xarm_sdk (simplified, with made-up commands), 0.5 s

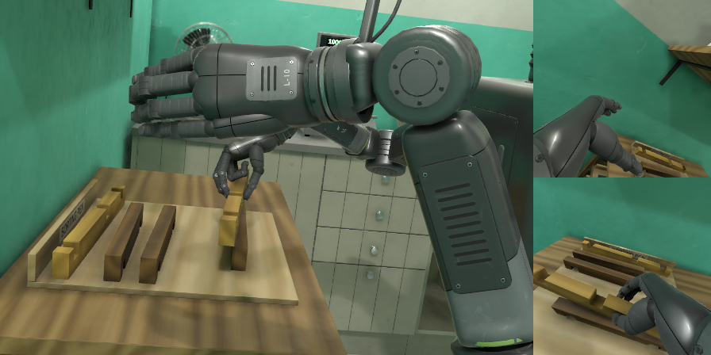R 424 -291 112, 4 41 -91, 100 -9 0, 20, tips 15 30 124, 23 65 125, 6 65 125, -10 41 57, -21 40 52. L 498 261 350, 34 -88 -33, -94 -34 -5, 96, tips 15 12 123, 21 -106 124, 4 -106 125, -13 -107 122, -28 -104 102. Base. Camera 489 833 406, -10 -97 -22, -99 8 11
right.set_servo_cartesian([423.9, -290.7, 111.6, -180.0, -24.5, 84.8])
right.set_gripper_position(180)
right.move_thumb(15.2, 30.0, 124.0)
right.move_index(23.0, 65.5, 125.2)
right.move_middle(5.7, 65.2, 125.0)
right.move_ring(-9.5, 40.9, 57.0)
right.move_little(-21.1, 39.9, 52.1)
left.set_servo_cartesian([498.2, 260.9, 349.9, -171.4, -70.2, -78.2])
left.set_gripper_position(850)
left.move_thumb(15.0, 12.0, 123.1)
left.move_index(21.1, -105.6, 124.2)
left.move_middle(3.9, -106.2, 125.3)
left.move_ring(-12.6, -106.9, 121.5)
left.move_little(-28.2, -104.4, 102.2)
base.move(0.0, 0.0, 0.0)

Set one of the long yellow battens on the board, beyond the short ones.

right.set_servo_cartesian([342.9, -277.4, 81.6, -180.3, -24.5, 90.3])
right.set_gripper_position(47)
right.move_thumb(17.3, 55.0, 115.0)
right.move_index(21.5, 52.4, 121.2)
right.move_middle(5.2, 53.4, 119.9)
right.move_ring(-10.0, 43.2, 55.7)
right.move_little(-21.0, 40.6, 51.5)
left.set_servo_cartesian([497.1, 260.5, 350.3, -171.2, -70.2, -78.4])
base.move(0.0, -0.1, 0.0)
